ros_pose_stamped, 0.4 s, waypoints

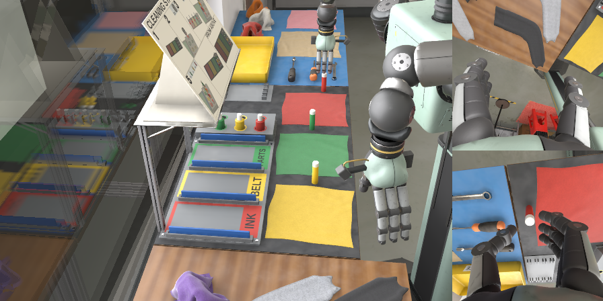R 107 -717 114, 0 0 -100, 33 94 0, 38, tips 0 -29 145, 23 27 147, 0 27 147, -23 28 147. L 380 410 376, 0 0 -100, 0 -100 0, 126, tips 0 76 145, 23 -74 147, 0 -74 147, -23 -74 147. Base. Camera 765 1136 1097, -10 -81 -58, -98 17 -7
right_pose: {position: {x: 0.1072, y: -0.7173, z: 0.1140}, orientation: {x: 0.168, y: 0.986, z: 0.000, w: 0.002}}
right_gripper: {position: 0.0379}
right_thumb: {thumb_x: 0.0000, thumb_y: -0.0288, thumb_z: 0.1452}
right_index: {index_x: 0.0230, index_y: 0.0272, index_z: 0.1466}
right_middle: {middle_x: 0.0000, middle_y: 0.0268, middle_z: 0.1468}
right_ring: {ring_x: -0.0230, ring_y: 0.0276, ring_z: 0.1465}
left_pose: {position: {x: 0.3797, y: 0.4104, z: 0.3760}, orientation: {x: 1.000, y: 0.000, z: -0.001, w: 0.000}}
left_gripper: {position: 0.1261}
left_thumb: {thumb_x: 0.0000, thumb_y: 0.0757, thumb_z: 0.1449}
left_index: {index_x: 0.0230, index_y: -0.0741, index_z: 0.1465}
left_middle: {middle_x: 0.0000, middle_y: -0.0741, middle_z: 0.1465}
left_ring: {ring_x: -0.0230, ring_y: -0.0741, ring_z: 0.1465}
base: {forward: 0.0000, left: 0.0000, turn_left: 0.000}

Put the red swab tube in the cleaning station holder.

right_pose: {position: {x: 0.1066, y: -0.7126, z: 0.0802}, orientation: {x: 0.164, y: 0.987, z: 0.000, w: 0.001}}
right_gripper: {position: 0.0375}
right_index: {index_x: 0.0230, index_y: 0.0275, index_z: 0.1466}
right_middle: {middle_x: 0.0000, middle_y: 0.0272, middle_z: 0.1469}
right_ring: {ring_x: -0.0230, ring_y: 0.0271, ring_z: 0.1465}
left_pose: {position: {x: 0.3795, y: 0.4102, z: 0.3761}, orientation: {x: 1.000, y: 0.000, z: -0.001, w: 0.000}}
